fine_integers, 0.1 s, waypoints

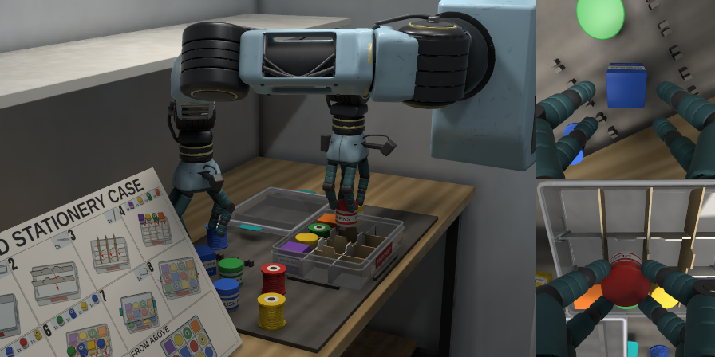R 339 -50 120, 0 0 -100, -11 99 0, 24, tips 19 -20 131, 19 20 131, -19 19 131, -19 -19 131. L 520 170 94, 0 0 -100, 44 90 0, 51, tips 19 34 131, 19 -33 131, -19 -34 131, -19 34 131. Base. Camera -291 1129 580, 54 -79 -30, -83 -56 -1
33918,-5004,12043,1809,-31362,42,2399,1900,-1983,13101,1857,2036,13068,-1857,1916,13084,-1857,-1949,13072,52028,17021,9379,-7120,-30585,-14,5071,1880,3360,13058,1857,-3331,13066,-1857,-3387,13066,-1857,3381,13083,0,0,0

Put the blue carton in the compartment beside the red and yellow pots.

33869,-4935,8491,1711,-31400,-60,935,1876,-1436,12941,1857,1101,12759,-1857,1006,12780,-1857,-1065,12760,51921,17042,6654,-6913,-30627,-25,5123,1866,3336,13060,1857,-3270,13071,-1857,-3426,13070,-1857,3336,13087,-16,-26,-2
